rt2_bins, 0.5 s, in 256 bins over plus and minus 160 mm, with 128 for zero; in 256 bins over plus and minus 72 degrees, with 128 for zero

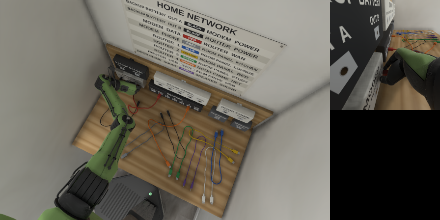R 309 -679 874, 3 -57 -82, -100 -5 0, 11, tips 14 28 124, 15 67 126, 6 43 73, -10 40 66. Base. Camera -133 -318 2063, 17 -26 -95, -84 -55 -1

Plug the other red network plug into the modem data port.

0 122 151 124 125 130 127 226 128 128 128 129 127 128 128 129 129 128 128 128 128 128 128
